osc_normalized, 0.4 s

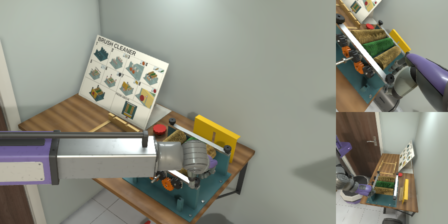R 645 -440 138, 0 0 -100, 97 26 0, 37, tips 16 21 122, 23 73 123, 7 73 123, -9 32 78, -19 32 71. Base. Camera -41 -810 955, 66 47 -59, 61 -79 5

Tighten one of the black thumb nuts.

[0.000, 0.000, 0.000, 0.000, 0.000, 0.000, 0.54, -0.003, 0.058, 0.000, 0.001, -0.053, 0.002, 0.000, -0.059, 0.000, 0.000, 0.000, 0.000, 0.000, 0.000, 0.000, 0.000, 0.000, 0.000]
